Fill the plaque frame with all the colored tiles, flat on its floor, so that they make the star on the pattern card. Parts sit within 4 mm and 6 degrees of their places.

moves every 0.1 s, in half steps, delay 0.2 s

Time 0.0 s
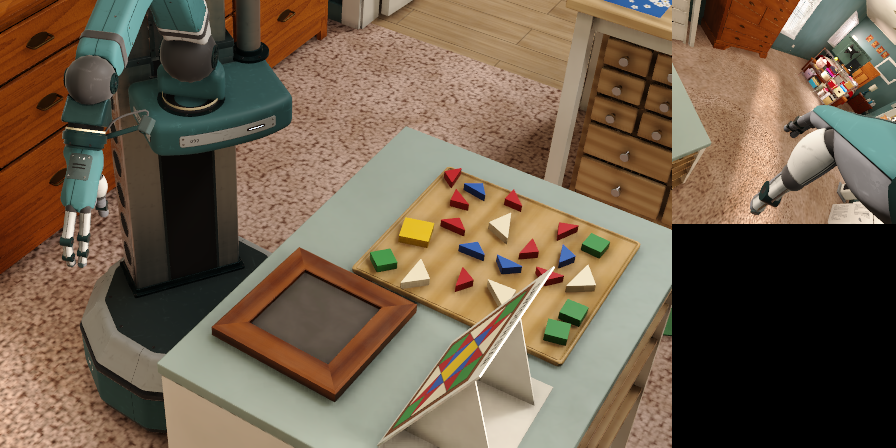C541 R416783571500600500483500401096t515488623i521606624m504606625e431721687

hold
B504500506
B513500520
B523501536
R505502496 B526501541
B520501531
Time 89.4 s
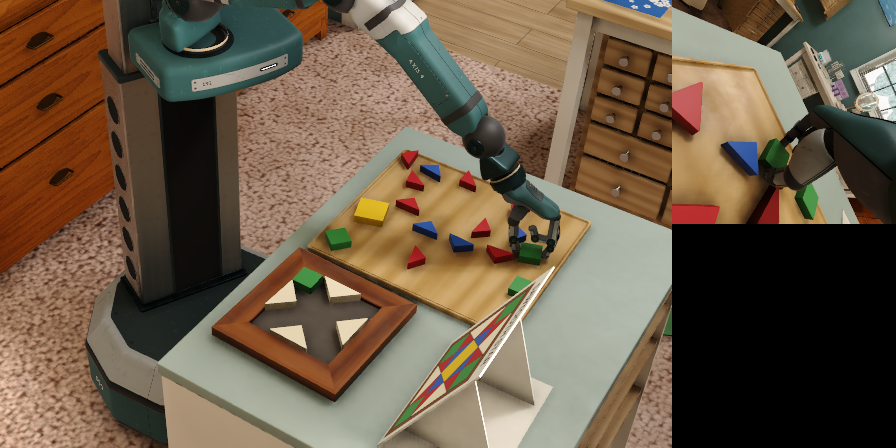C541 R602832625496597477597498477022t515520624i515572626m506543574e513729677

Rt500506499m500500497
Ri501494499m500500497
R500500500497498500500m500500497
R498500501490488501500m500500497
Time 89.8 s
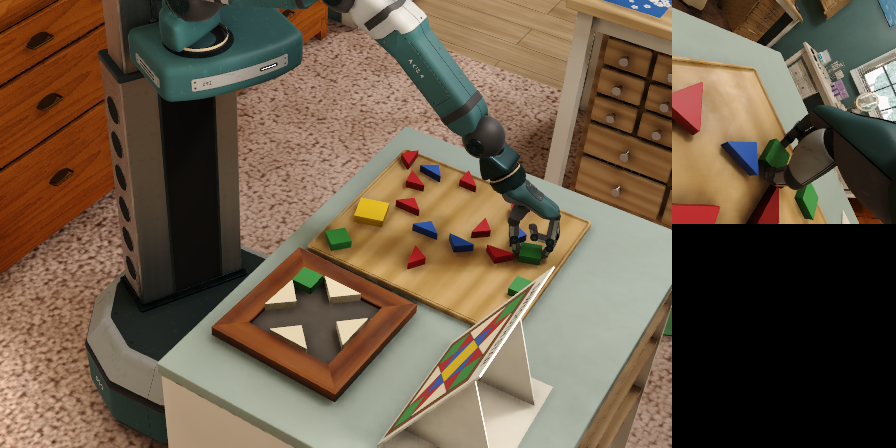C541 R602832625496597477597498477021t515521624i515571625m507543571e513729677

R498502504481478503500
R498502507471470504500m500501498
R498504507466466503500
R497504505466468501500
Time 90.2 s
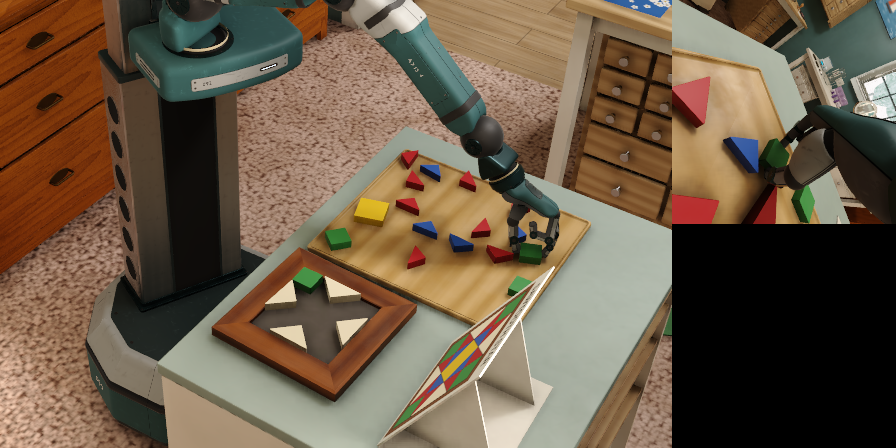C541 R602832625499593464600497491021t515521624i516571625m507544567e513728678

R495504504472474501500
R498502501487490501500
R500500500503502500500
R502500499508506501500
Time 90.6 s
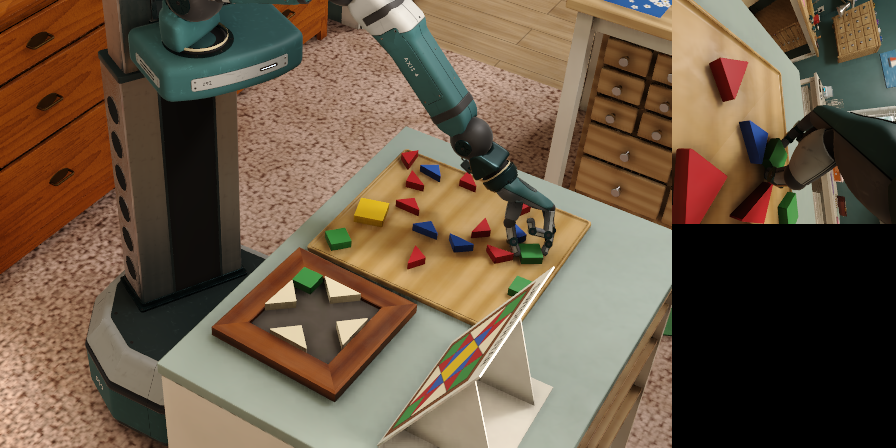C541 R601832626506585448600498508022t515521624i516571625m507544567e513727679

hold
hold
hold
R500482500t501507499i500494499m500500499
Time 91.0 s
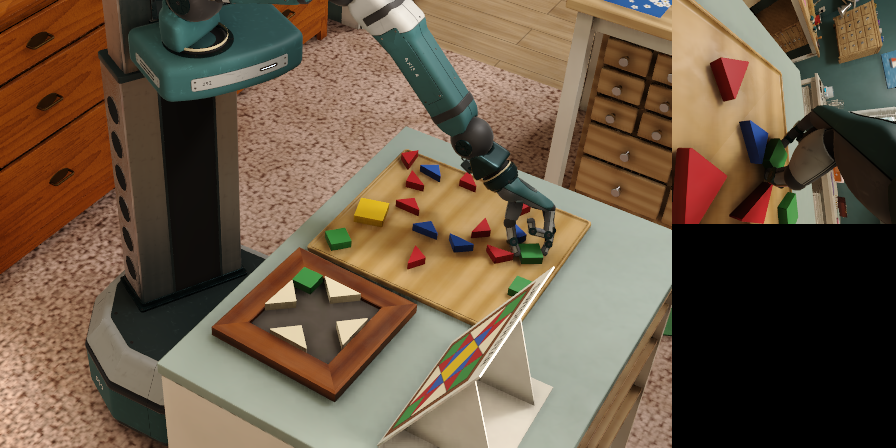C541 R601832626504587451600498506022t515521624i516571625m507544567e513727679

R499464498
R488440492500502500500m500500498
R472434480500506500500
R440450456500512500500
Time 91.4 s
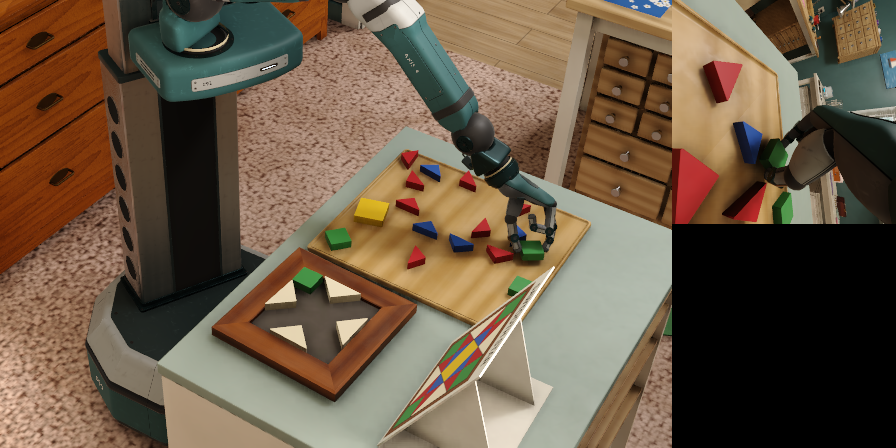C541 R601828625504587451600498505022t515521624i515571625m507544566e511722679

R412478436500518500500
R396496427503520500500
R390500423503522500500
R389500422500522500500
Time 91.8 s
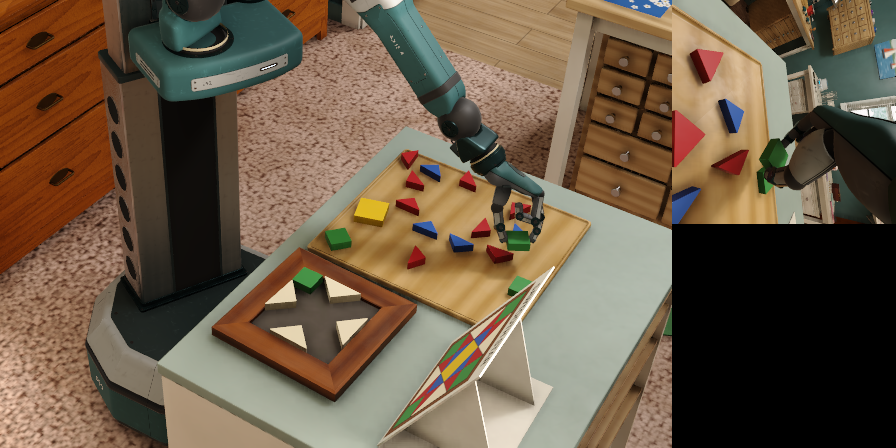C541 R588819616501587451600497496022t515521624i515571625m507544565e503713675

R389498419500522500500
R389500419501524502500
R389500419503524500500
R388500420500524500500
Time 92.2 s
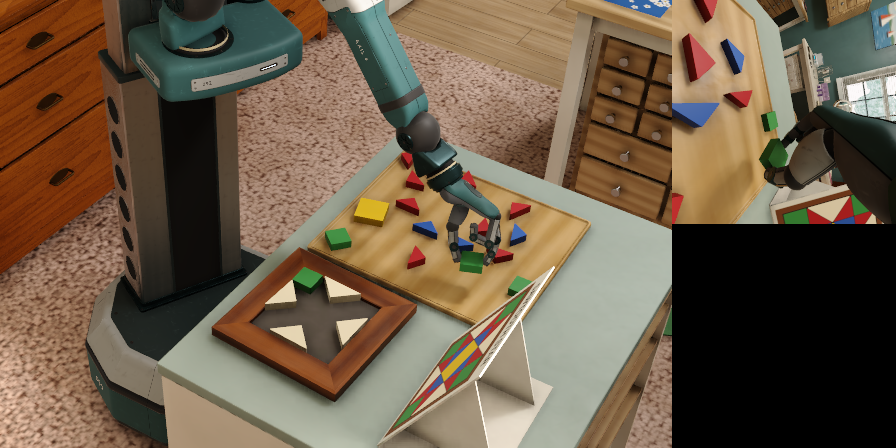C541 R566819600493588452598497481022t515521624i515571625m507544565e494709669

R388498420500524500500
R388498420500524500500
R388500420502524499500
R388500420502524499500
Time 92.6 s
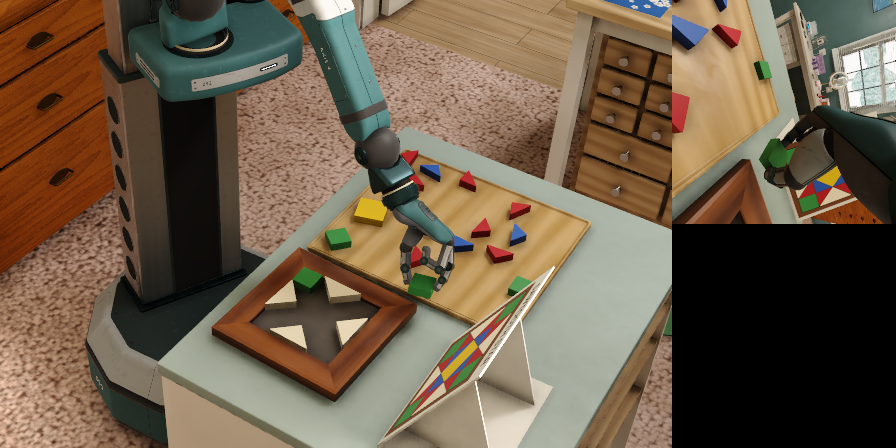C541 R543819585486588455593497464022t515521624i515571625m507544565e485707662

R389502422500524500500
R394510425500520500500
R405520434500516503500
R431524452498510504500
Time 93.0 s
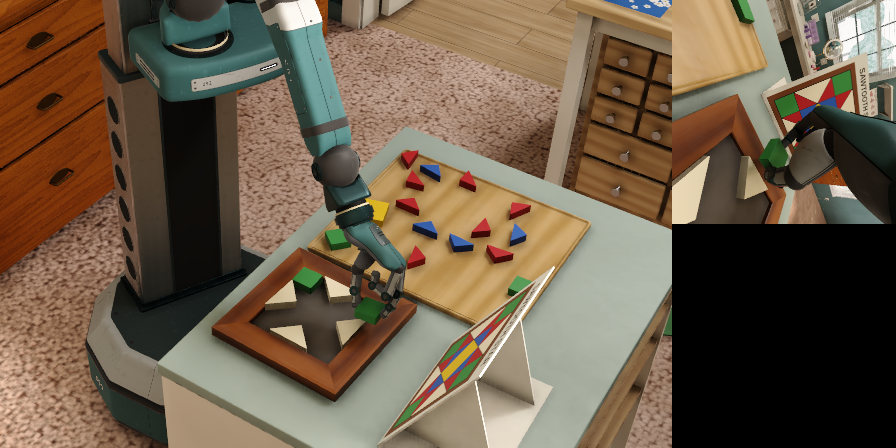C541 R519820567478589459585497447022t515521624i515571625m507544565e476709655

R455520470497506503500
R478512487
R490504495
hold
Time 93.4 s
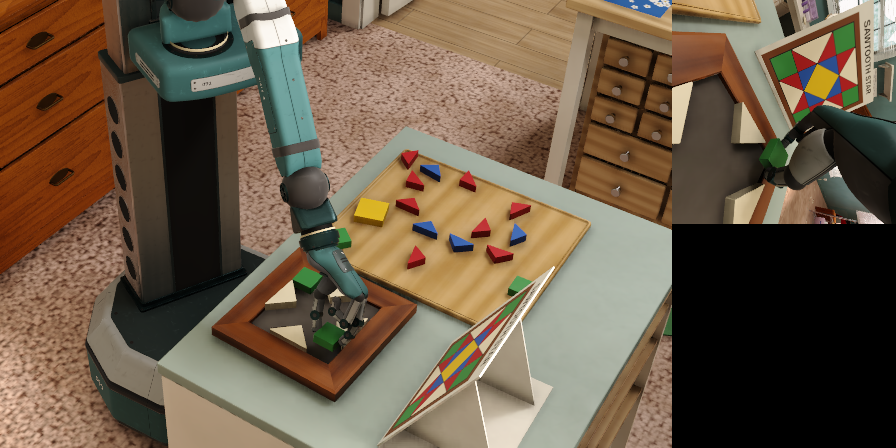C541 R509824560474588459582498443022t515521624i515571625m507544565e472713651

hold
R501504502498498501500
R500510503497496503500
R500516503497496503500
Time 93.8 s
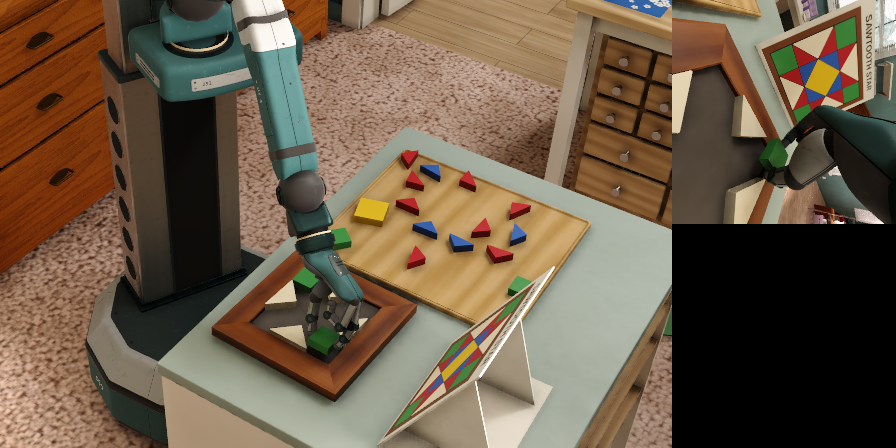C541 R508824560474588459582498443022t515521624i515571625m507544565e472713651

R501520502
R501522502
R502518499
R500508497
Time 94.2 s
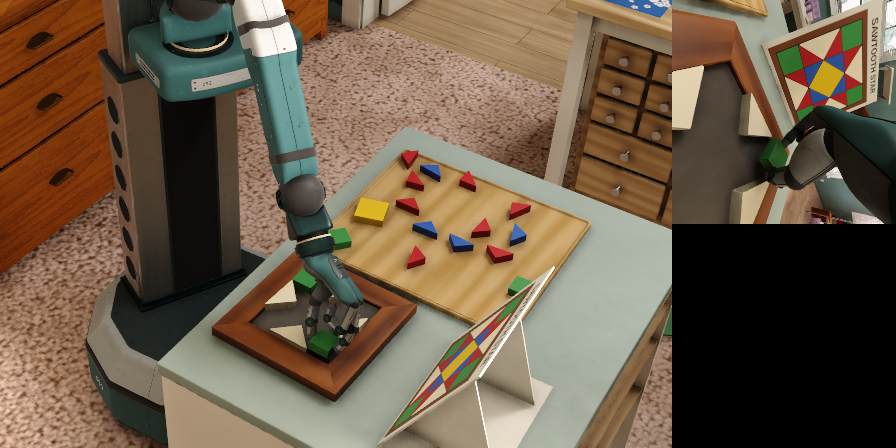C541 R509828560474587457583498445022t515521624i515571625m507544565e473715649

R500502494
hold
Rt500505499i501495499
Rt500502500i500498500
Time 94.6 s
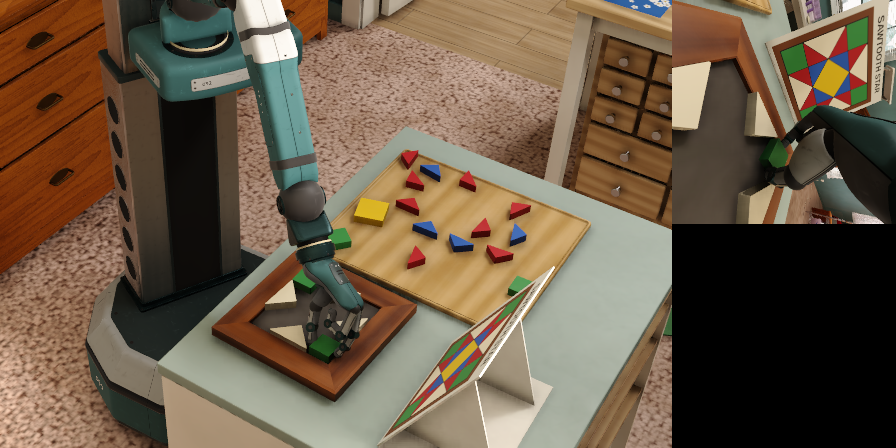C541 R509829560474587457583498445022t515521624i515571625m507544565e473716649

R498502501t500499500i500501500
Rt500497500i500504500
Rt500497500
hold
Rt500499500i500503500
